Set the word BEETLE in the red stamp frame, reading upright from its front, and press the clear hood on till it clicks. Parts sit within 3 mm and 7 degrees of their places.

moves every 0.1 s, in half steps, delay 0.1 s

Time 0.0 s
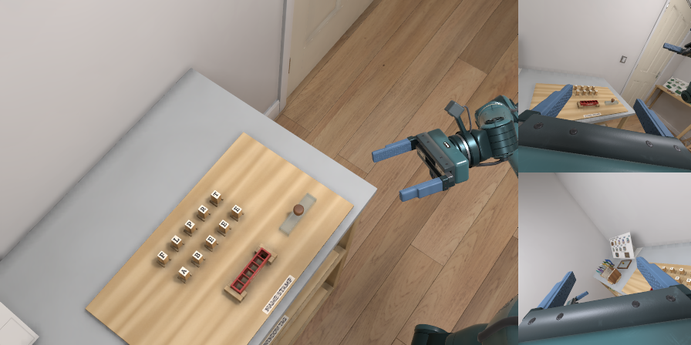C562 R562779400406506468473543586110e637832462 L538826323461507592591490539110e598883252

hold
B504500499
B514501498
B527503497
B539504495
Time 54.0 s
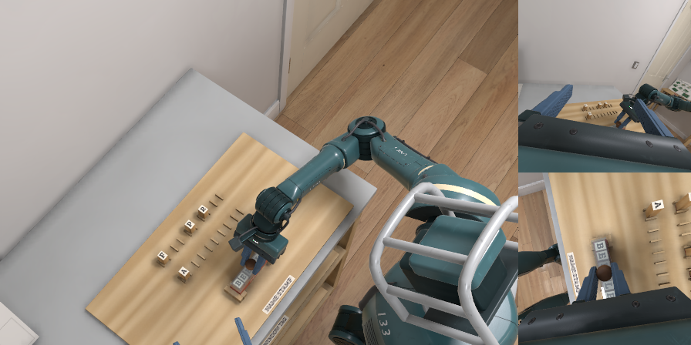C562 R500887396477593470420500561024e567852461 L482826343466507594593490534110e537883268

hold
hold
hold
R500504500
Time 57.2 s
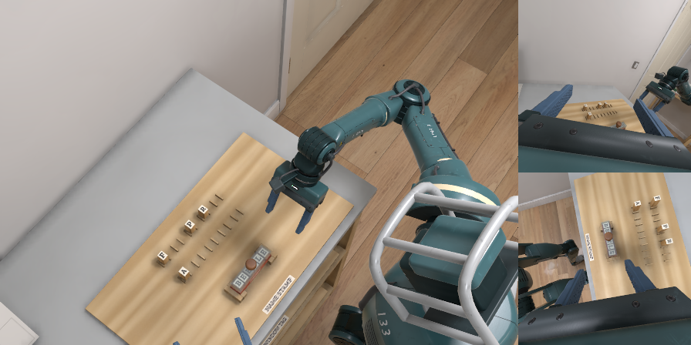C562 R519857412473589464420500561070e589836475 L482826343466507594593490534110e537883268

done
